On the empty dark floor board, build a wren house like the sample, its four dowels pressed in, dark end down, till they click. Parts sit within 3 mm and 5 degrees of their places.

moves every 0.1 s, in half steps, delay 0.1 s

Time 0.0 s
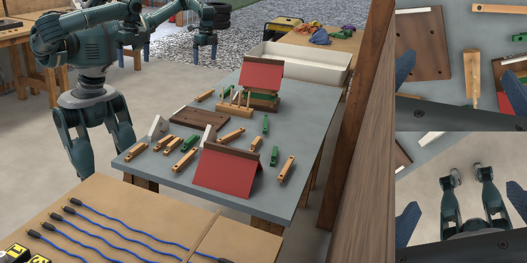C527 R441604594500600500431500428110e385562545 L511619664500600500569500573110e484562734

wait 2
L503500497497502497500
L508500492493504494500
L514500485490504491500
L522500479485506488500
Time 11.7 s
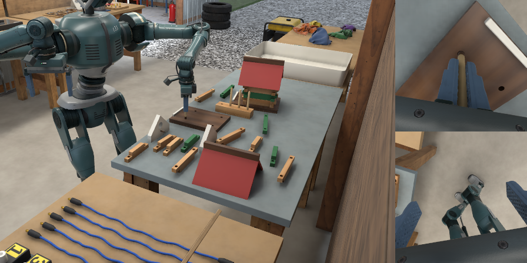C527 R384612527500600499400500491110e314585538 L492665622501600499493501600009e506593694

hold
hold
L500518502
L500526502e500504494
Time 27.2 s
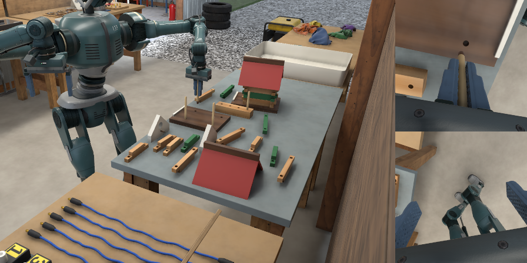C527 R383612527500600499400500491110e314585539 L503657645501600500410501543009e500590719

hold
hold
hold
L500510498
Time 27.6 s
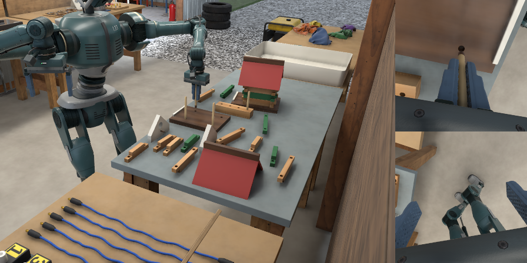C527 R383612527500600499400500491110e314585539 L503659645501600500410501543009e500591719

L500520498
L499524498
L498520500
L500518500
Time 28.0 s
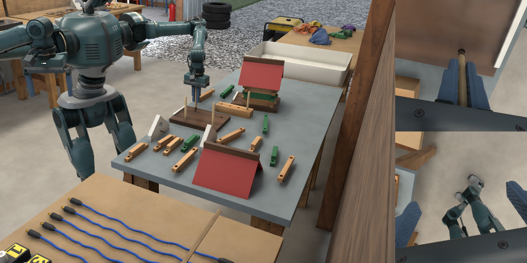C527 R384612527500600499400500491110e314585539 L503663644501600500410501543009e501592717

L502518500
L500512500
hold
hold
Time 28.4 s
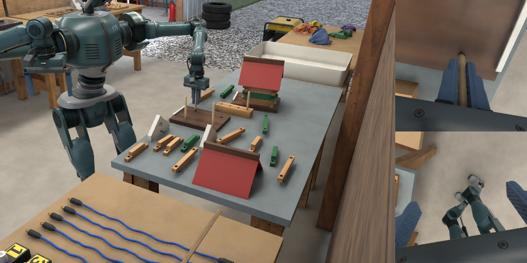C527 R383612527501600499400500491110e314584539 L503665644501600500410501543009e501592717

L500518500500502500500
L500528500
L500534500
L500538500
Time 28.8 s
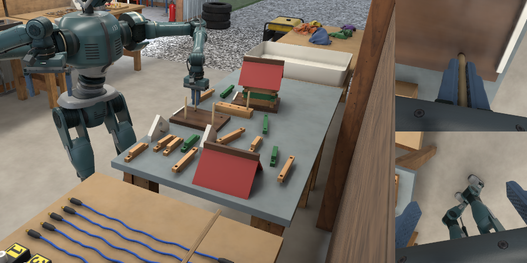C527 R383612527501600499400501491110e314585539 L503666644501600500410501544009e501593717

L500538500
hold
hold
hold
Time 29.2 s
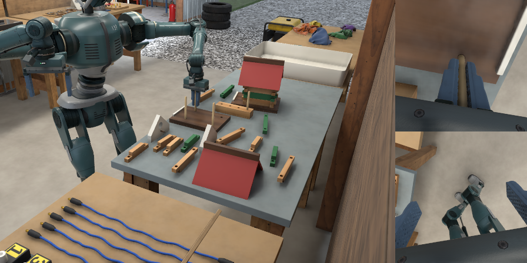C527 R383612527501600499400501491110e314585539 L503667644502600500410501544009e501593716

L501522502
L501512502
L502506500
L502500500500500500519
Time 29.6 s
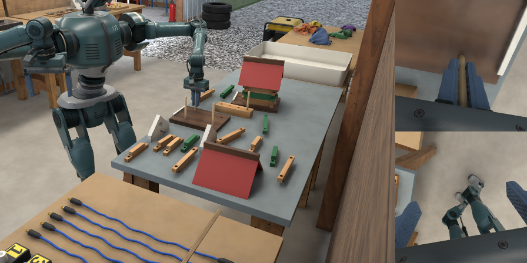C527 R383612527500600499400500491110e314585539 L503667644501600500410501544009e501593717

hold
L500498500
Le498494500
L500496500
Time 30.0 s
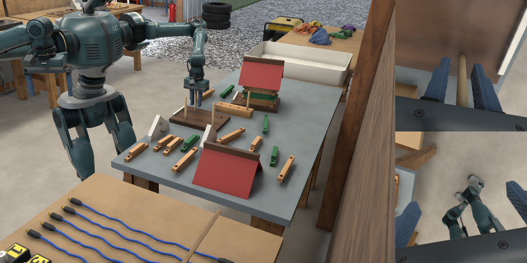C527 R384612527500600499400500491110e314584539 L503667644501600500410501544028e501593717

L500476498
L500448498500500498500
L500412498
L504392499
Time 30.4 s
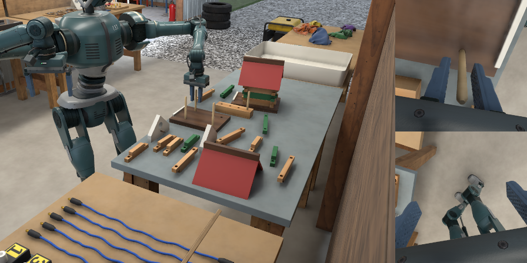C527 R384612527500600499400500491110e313584539 L503657644502600500410502544028e500590718

L531398500e497470505
L564422500e499472496
L597452500
L619476502
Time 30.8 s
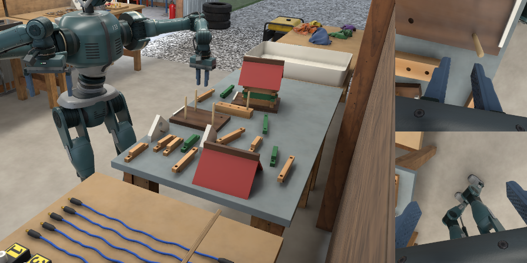C527 R383612527500600499400500491110e314585539 L515639644502600500410502544028e500585718

L630488502
L629492504500500500500
L630492502
L628492502
